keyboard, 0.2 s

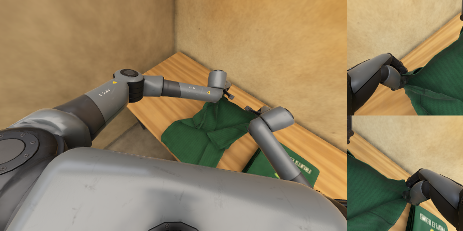R 428 550 269, 3 100 3, 72 -4 69, 0, tips 16 50 119, 25 58 124, 6 59 125, -13 52 121. L 277 551 431, 4 100 4, -72 5 -70, 0, tips 16 -47 120, 25 -59 124, 6 -58 124, -13 -53 121. Base. Head 9 62. Camera 733, 0 88 47, 100 0 0

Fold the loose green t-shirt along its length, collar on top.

R> a7 w3 q1 L> a9 w1 q1 B 4 0 -1.0
